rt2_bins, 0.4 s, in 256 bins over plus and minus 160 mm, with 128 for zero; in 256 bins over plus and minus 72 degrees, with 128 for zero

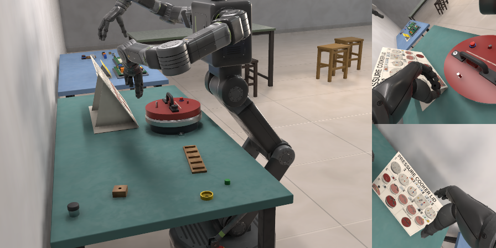R 394 -347 358, 0 0 -100, 94 34 0, 96, tips 15 -12 123, 21 106 124, 4 106 125, -13 107 122, -28 104 102. L 354 4 162, 0 0 -100, 21 98 0, 19, tips 15 -28 124, 24 -63 125, 7 -62 125, -10 -43 56, -22 -42 51. Base. Camera 593 1636 609, -24 -91 -34, -96 27 -5

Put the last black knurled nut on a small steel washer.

0 128 128 128 128 128 128 0 128 128 128 128 128 128 128 128 128 128 128 128 128 128 128 66 87 127 128 129 99 245 128 128 128 128 128 128 128 128 128 128 128 128 128 128 128 128 128 128
